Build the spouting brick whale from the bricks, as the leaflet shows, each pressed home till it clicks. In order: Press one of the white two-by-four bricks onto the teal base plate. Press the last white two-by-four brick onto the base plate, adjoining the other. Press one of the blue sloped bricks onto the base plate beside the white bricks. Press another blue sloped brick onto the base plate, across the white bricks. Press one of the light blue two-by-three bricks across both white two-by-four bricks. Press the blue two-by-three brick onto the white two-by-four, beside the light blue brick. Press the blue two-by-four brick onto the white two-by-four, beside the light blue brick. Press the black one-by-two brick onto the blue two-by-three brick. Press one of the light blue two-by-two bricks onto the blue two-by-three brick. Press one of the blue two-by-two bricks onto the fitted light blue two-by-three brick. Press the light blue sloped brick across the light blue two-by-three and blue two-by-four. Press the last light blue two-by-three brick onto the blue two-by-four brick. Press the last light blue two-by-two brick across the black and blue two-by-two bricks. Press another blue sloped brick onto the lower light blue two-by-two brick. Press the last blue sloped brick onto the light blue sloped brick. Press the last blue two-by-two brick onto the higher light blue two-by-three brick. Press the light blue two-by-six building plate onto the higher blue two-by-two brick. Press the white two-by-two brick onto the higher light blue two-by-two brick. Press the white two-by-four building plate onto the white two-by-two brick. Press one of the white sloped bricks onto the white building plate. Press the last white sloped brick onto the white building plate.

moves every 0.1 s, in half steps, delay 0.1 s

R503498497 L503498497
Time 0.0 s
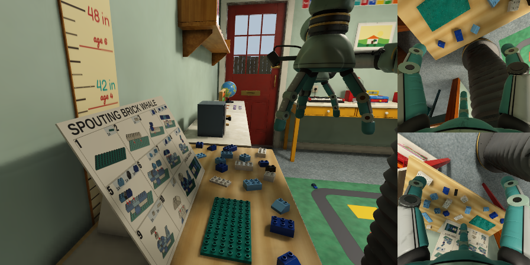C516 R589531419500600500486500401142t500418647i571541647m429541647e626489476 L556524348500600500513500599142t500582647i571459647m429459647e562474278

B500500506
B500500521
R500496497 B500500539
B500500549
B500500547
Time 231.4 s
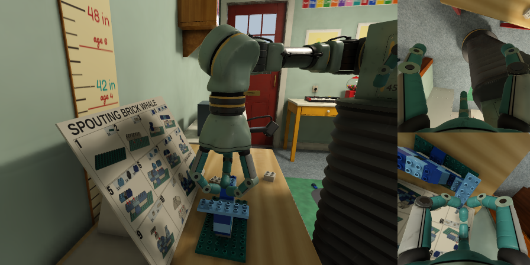C516 R513555336500600500476500403013t500485633i513508632m487507633e537490404 L592505326500600500447500585142t500582647i571459647m429459647e619464266

hold
Rt500492506i507504506m493504506
Rt500473514i525514516m475514516
Rt500452516i544525516m456526516
Rt500444508i546526509m454527509
Rt500462501i537521499m463522499
Rt500478497m479512496
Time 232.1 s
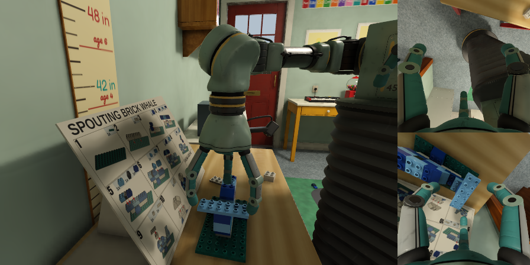C516 R513555336500600500476500403116t500433650i556533650m444533650e537490404 L592505326500600500447500585142t500582647i571459647m429459647e619464266

Rt500491497i510506497
Rt500494499
Rt500497499
R504496507500498500500t500506501i496498500m504498500
R510496515500494500500t500514500i489494500m510494500
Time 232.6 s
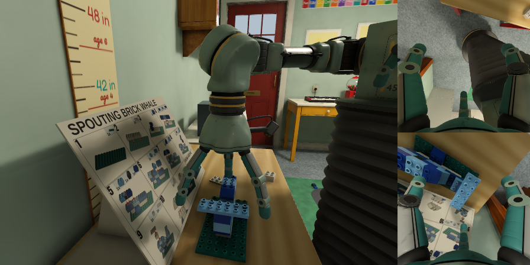C516 R513555336500600500476500403142t500419647i570541647m430541647e537490404 L592505326500600500447500585142t500582647i571459647m429459647e619464266

R516494529500488500500m510494500
R532496551500476500500t500509499i490494500m509494500
R544496575500464500500t500506500i490494500m509495500
R561500603500450500500t500505500i490494500m510494500
R572502619500440500500t500505500i490494500m510495500
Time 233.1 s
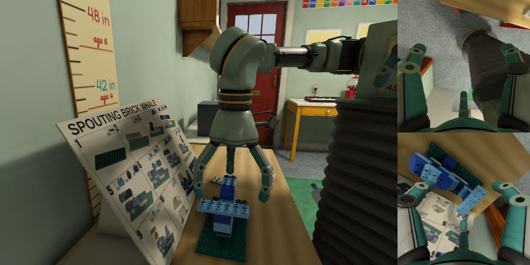C516 R518554345500600500491500400114t500434647i555532647m444532647e534489413 L592505326500600500447500585142t500582647i571459647m429459647e619464266

R578506630500434500500t500506500i490494500m510495500
R581508633502432499500t500507500i490494500m510494500
R582512635502432499500t500508500i490494500m510494500
R583516633502432499500t500508500i490494500m510494500
R581522633502432499500t500509500i490494500m510494500
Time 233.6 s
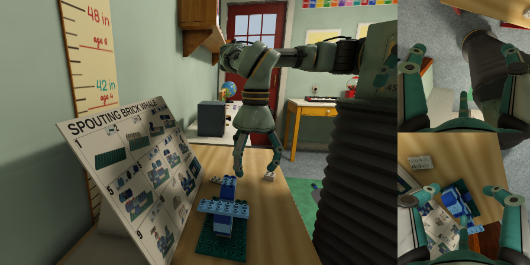C516 R536557375499600499543500410082t500445647i539523647m460523647e532488446 L592505326500600500447500585142t500582647i571459647m429459647e619464266

R579526631502432499500t500509500i489494500m510494500
R578536630502434499500t500509500i491495500m510494500
R576544624502438499500t500512500i495497500m505497500e530512597
R566554606502448499500t500512500i497498500m505497500e529520580
R552558582502458499500t500512500i498499500e523522556
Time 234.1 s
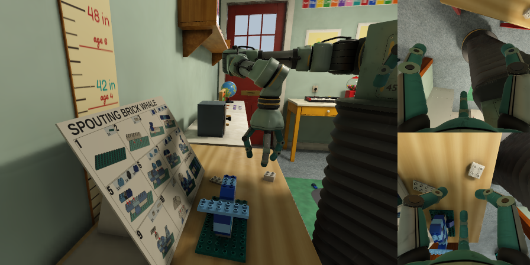C516 R553565401499600500580500440054t500461647i528516647m471517647e538490469 L592505327500600500447500585142t500582647i571459647m429459647e619464266

R532552551502474499500t500507498i488493496m512493496
R516542529500486500500t500503500i499500500m501500500
Rt500502500
R504510505
R501502502500500500500
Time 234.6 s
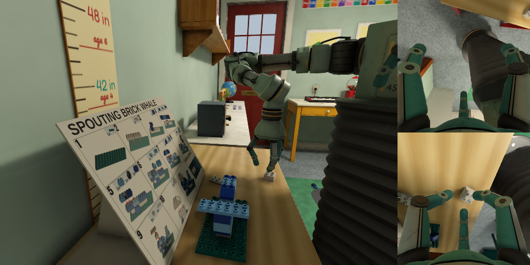C516 R557573408499600500587500450045t500469647i526515646m474515647e541494474 L592505326500600500447500585142t500582647i571459647m429459647e619464266

hold
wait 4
R500498500
hold
hold
R500500503
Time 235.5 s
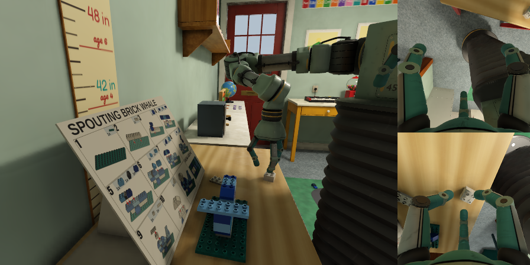C516 R557573407500600500586500450045t500469647i526516647m474516647e541494474 L592505326500600500447500585142t500582647i571459647m429459647e619464266

hold
hold
R503512503
R503524503
R503534503
R503534503
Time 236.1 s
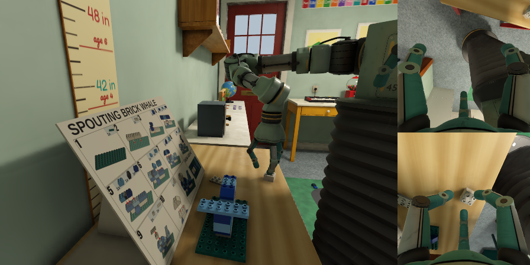C516 R556576408500600500586500450045t500469647i526516647m474516647e541497473 L592505326500600500447500585142t500582647i571459647m429459647e619464266

R503526503
R501516502
R501508502
hold
hold
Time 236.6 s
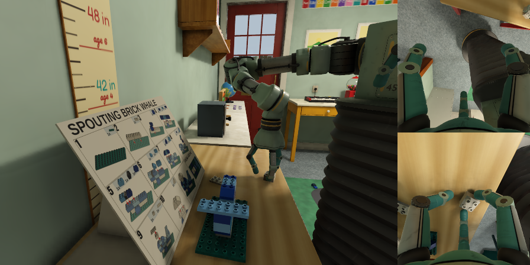C516 R557580408500600500586500450045t500469647i526516647m474516647e541499473 L592505326500600500447500585142t500582647i571459647m429459647e619464266

Rt500504500i496498500m504497500
Rt500512500i490494500m511493500
R500500503t500512500i490494500
Rt500512500i490494500m510494500
Rt500500499i496498497m505498497
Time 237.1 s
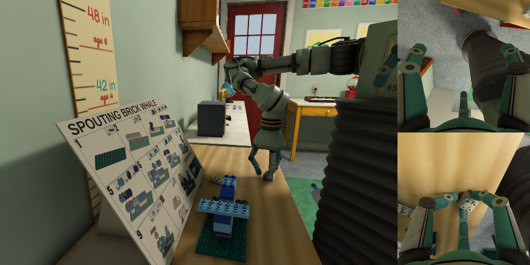C516 R557580407500600500587500450029t500481647i522511648m479511648e541499473 L592505326500600500447500585142t500582647i571459647m429459647e619464266

Rt500502497i489495494m511496494
Rt500505495i483492490m517492490
Rt500508495i482492491m518492490
Rt500505497
Rm518496492
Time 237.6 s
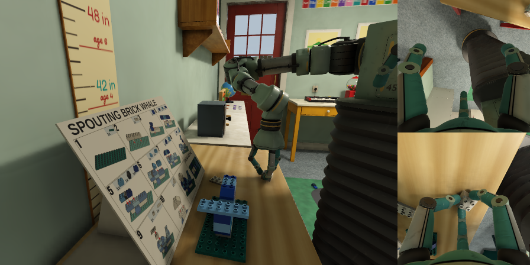C516 R556581408500600500586500450024t500485643i522508646m480506645e541499473 L592505327500600500447500585142t500582647i571459647m429459647e619464266

Ri482495492m517496492
hold
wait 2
R503490503
R501476502
R497454497
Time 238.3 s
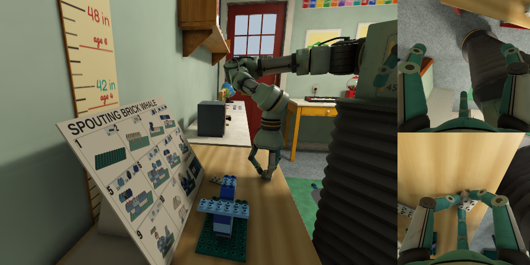C516 R557579408500600500586500450024t500484643i522507646m480507645e541498473 L592505326500600500447500585142t500582647i571459647m429459647e619464266

R491436489499498498500e492458491
R472420469500492497500i482496492
R450416445499488496500m517497492
R424422417499482496500
R410436400498480494500
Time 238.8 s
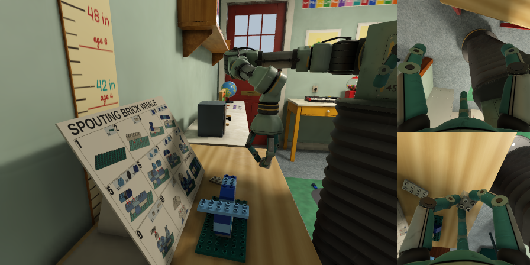C516 R549564399501600499589498455024t500485643i521508645m479507645e538488468 L592505326500600500447500585142t500582647i571459647m429459647e619464266

R400452388499478493500
R398464385498478494500
R399474386498478494500m518497493
R405482394496478495500
R418490409497480497500
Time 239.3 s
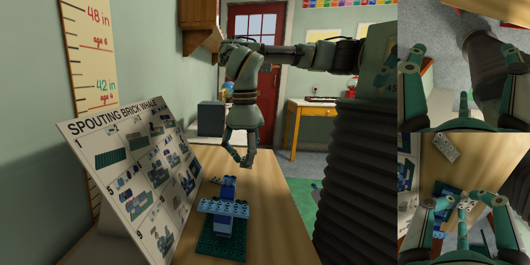C516 R528556375507600500595493470024t500485643i521508645m479507645e532483445 L592505326500600500447500585142t500582647i571459647m429459647e619464266

R435496427496484498500
R456504453497490500500
R474508475
R490506490498498501500t500503499
hold
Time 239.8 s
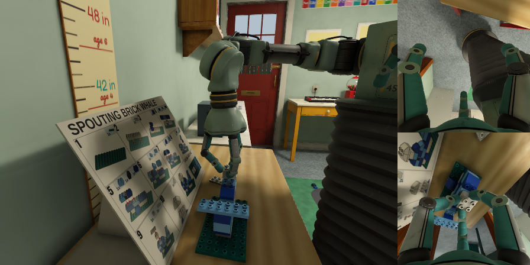C516 R518557364509600499597491478024t500485643i521508645m479507645e532484433 L592505326500600500447500585142t500582647i571459647m429459647e619464266

Ri481496492
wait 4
R501498504
hold
hold
R502502506
R502506506501500502500i481497492
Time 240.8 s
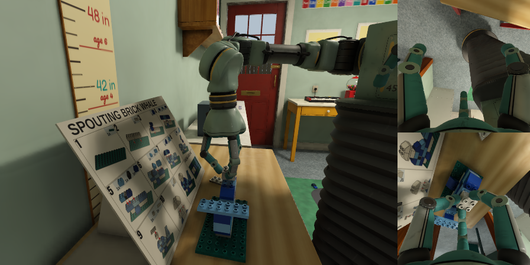C516 R518557364508600499597492478024t500485643i521508645m479507645e532484433 L592505326500600500447500585142t500582647i571459647m429459647e619464266

R502510506
R503510503
R503510503
Ri481496492m519497492
R503504503
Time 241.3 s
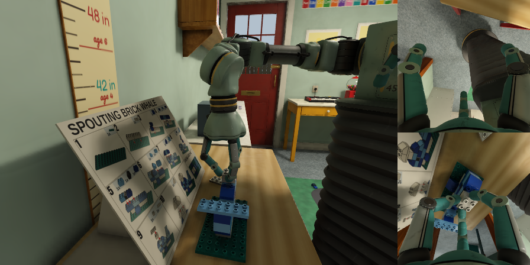C516 R518559364508600499597492478024t500485643i521508645m479507645e532485433 L592505326500600500447500585142t500582647i571459647m429459647e619464266

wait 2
R501504502
R501508502
R501512502
R501514502m518498493
R501516502
R503518503
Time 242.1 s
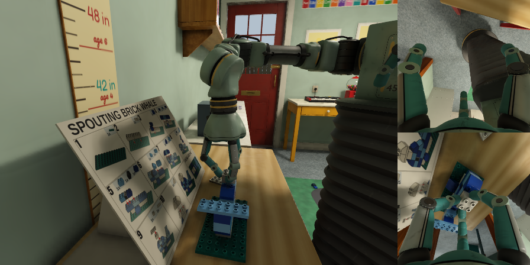C516 R518560364507600499597492478024t500485643i522508645m480507645e532486432 L592505327500600500447500585142t500582647i571459647m429459647e619464266

R503518503
R501518504
Rt500503498i483495493m516495493
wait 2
R501506504
R501496504m516496494
R501490504
R501488504
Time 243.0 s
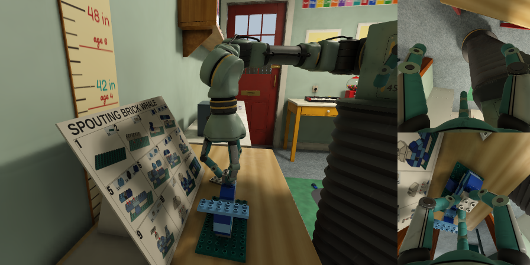C516 R518560364508600499597492478024t500485642i522508645m480507644e532486432 L592505326500600500447500585142t500582647i571459647m429459647e619465266

hold
hold
hold
hold
R501498502
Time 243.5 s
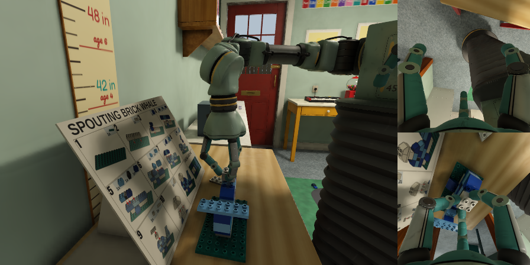C516 R518559364508600499597492478024t500485642i522508645m480507645e532485433 L592505326500600500447500585142t500582647i571459647m429459647e619464266

hold
R501502502499498496500
R501506502498498494500
R501508502498498494500
R501506502
R503504503499500498500m517496493
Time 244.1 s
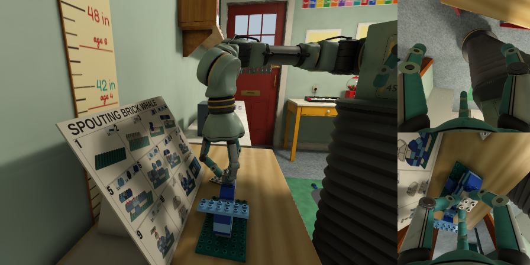C516 R518560364511599498597489479024t500485642i522508645m480507645e532486432 L592505326500600500447500585142t500582647i571459647m429459647e619464266

hold
hold
R501504504
R501506504
R501508504
R501510504
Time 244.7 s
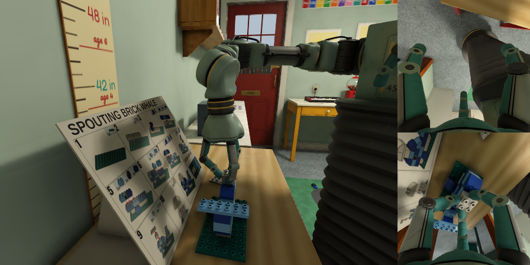C516 R518560364511599498597489479024t500485642i522508645m480507645e532487432 L592505326500600500447500585142t500582647i571459647m429459647e619464266

R501512504
R501514504t500503499
R503516503
R503516503
hold
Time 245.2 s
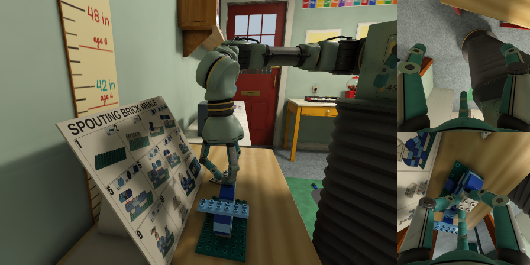C516 R518561364511599498597489479024t500485642i522507645m480506644e532487432 L592505326500600500447500585142t500582647i571459647m429459647e619464266

R501514504
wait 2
R501506504t500502499i491498497m509498497
R501500504t500499500i499500500m501500500
R501498504t500498500i501501500m499501500
Rt500497500i502501500m498501500
R503496503t500496500i503502500m497502500
